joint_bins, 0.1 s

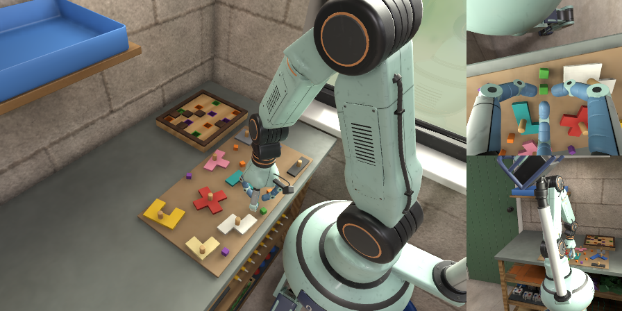R joints 107 18 143 27 28 -86, -104 -276 35, 5 4 -100, 69 -72 1, 26, tips 0 -21 132, 18 11 132, -18 10 133. Torso joints 196. Base. Camera 430 -88 737, -64 -33 -69, -51 86 7

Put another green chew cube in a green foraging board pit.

128 130 128 129 127 128 43 128 130 128 127 127 127 129 127 127 128 128 128 128
